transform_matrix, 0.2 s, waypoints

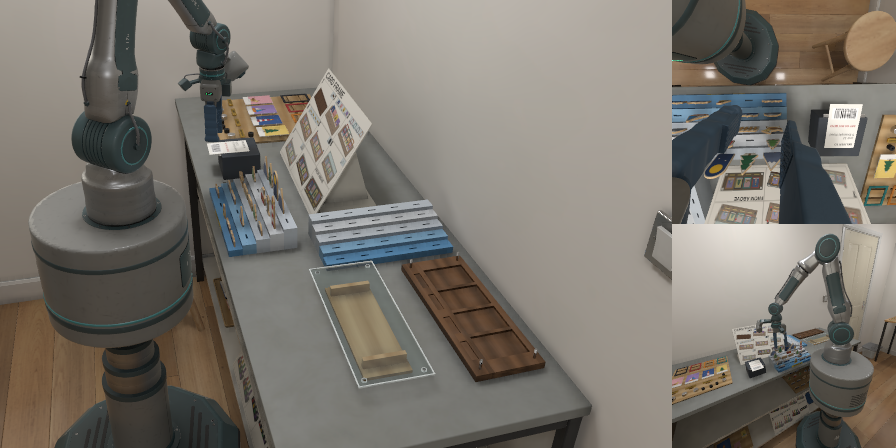R 236 317 201, 0 4 -100, 13 99 4, 52. Base. Camera 317 -1439 974, 12 85 -52, 99 -12 3
matrix: -0.991 0.134 -0.003 0.236 0.134 0.990 0.039 0.317 0.008 0.038 -0.999 0.201; gripper: 0.052
base: 0.000 0.000 0.000

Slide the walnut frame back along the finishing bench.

matrix: -0.967 0.253 0.013 0.280 0.254 0.966 0.050 0.263 0.000 0.051 -0.999 0.202
